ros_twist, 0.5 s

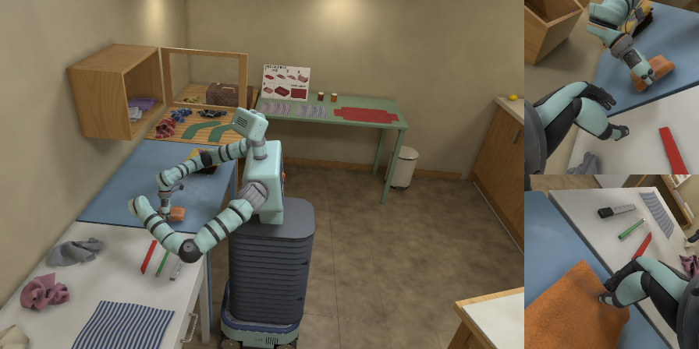R 491 37 36, 2 -23 -97, -7 97 -23, 5, tips 12 24 105, 17 41 105, 4 42 106. L 547 181 142, 5 -13 -99, -39 91 -14, 42, tips 12 -12 104, 18 -67 105, 4 -67 105. Base. Camera -16 1445 1227, 3 -84 -54, -100 -7 5

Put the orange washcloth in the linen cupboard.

right_twist: {linear: {x: 0.004, y: -0.045, z: 0.111}, angular: {x: 0.10, y: 0.01, z: -0.17}}
right_gripper: {position: 0.000}
right_thumb: {thumb_x: 0.000, thumb_y: 0.000, thumb_z: 0.000}
right_index: {index_x: 0.000, index_y: 0.000, index_z: 0.000}
right_middle: {middle_x: 0.000, middle_y: 0.000, middle_z: 0.000}
left_twist: {linear: {x: 0.000, y: 0.000, z: 0.000}, angular: {x: 0.00, y: 0.00, z: 0.00}}
left_gripper: {position: 0.043}
left_thumb: {thumb_x: 0.000, thumb_y: 0.000, thumb_z: 0.000}
left_index: {index_x: 0.000, index_y: 0.000, index_z: 0.000}
left_middle: {middle_x: 0.000, middle_y: 0.000, middle_z: 0.000}
cmd_vel: {linear: {x: 0.000, y: 0.000}, angular: {z: 0.000}}
